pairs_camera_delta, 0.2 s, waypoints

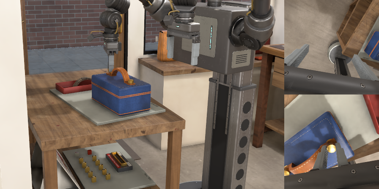R -136 -115 1786, -2 95 30, -22 -30 93, 21. L 133 -123 1381, -2 95 30, -59 -26 77, 110. Base. Camera 586, 2 -95 -30

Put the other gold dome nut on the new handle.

R: position x=+0 y=+4 z=+1 grip=-9
